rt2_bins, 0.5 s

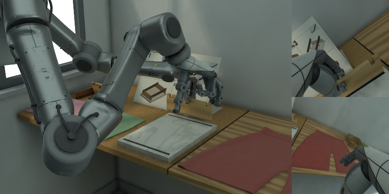R 472 -383 323, 0 0 -100, 100 0 0, 104, tips 9 -10 133, 26 112 135, 7 113 135, -11 44 72. L 761 143 119, 0 0 -100, -88 -47 0, 5, tips 17 -38 134, 26 -60 135, 7 -60 135, -11 -46 60. Base. Camera -22 -1187 672, 38 87 -33, 91 -40 -2

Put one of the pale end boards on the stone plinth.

0 128 128 128 128 128 128 0 128 128 128 128 128 128 128 128 128 128 128 128 133 128 113 136 128 124 255 128 128 128 128 128 128 128 128 128 128 128 128 128 128 128
